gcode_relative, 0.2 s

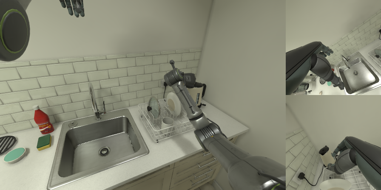R 760 -583 521, 74 -34 -57, -35 -93 10, 16, tips 18 32 148, 18 80 149, 7 52 88, -12 48 78, -26 47 71. L 710 -24 894, 0 0 -100, -100 0 0, 114, tips 18 13 147, 25 -124 148, 5 -124 149, -15 -125 145, -33 -123 122. Camera 142 -37 842, 81 -33 -49, -37 -93 0

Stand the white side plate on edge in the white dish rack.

M2
